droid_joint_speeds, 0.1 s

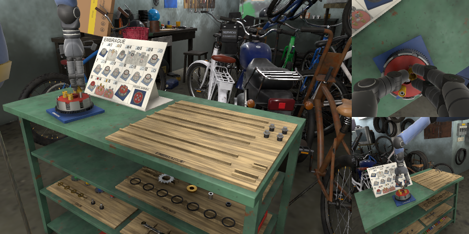R joints 98 4 -119 88 -62 8 -35, 751 125 120, 1 0 -100, -86 -50 -1, 4, tips 0 -14 176, 15 12 178, -15 13 178. Torso joints 793. Base. Camera -171 -511 403, 90 24 -37, 25 -97 0

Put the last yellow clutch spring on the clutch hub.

[0.00, -0.01, 0.00, -0.03, 0.00, 0.01, -0.02, 1.00, 0.000, 0.000, 0.000, 0.000, 0.000, 0.000, 0.000, 0.000, 0.000, 0.000, 0.000, 0.000, 0.00]
